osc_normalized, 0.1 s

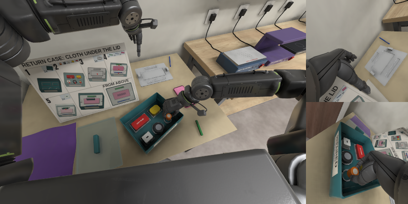R 340 -112 876, 0 1 -100, 1 100 1, 12, tips 13 22 104, 13 56 105, 6 37 52, -8 35 47, -18 35 42. L 609 -5 1065, 0 0 -100, -100 9 0, 81, tips 13 10 103, 18 -89 104, 3 -90 105, -11 -90 102, -24 -88 86. Base. Camera 124 -10 1348, 54 -7 -84, -12 -99 0

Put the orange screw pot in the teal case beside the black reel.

[0.002, 0.002, -0.048, 0.000, 0.000, 0.000, 1.00, 0.000, 0.000, 0.000, 0.000, 0.000, 0.000, 0.000, 0.000, 0.000, 0.000, 0.000, 0.000, 0.000, 0.000, 0.000, 0.000, 0.000, 0.000, 0.000, 0.000, 0.000, -1.00, 0.000, 0.000, 0.000, 0.000, 0.000, 0.000, 0.000, 0.000, 0.000, 0.000, 0.000, 0.000, 0.000, 0.000, 0.000, 0.000, 0.000, 0.000]
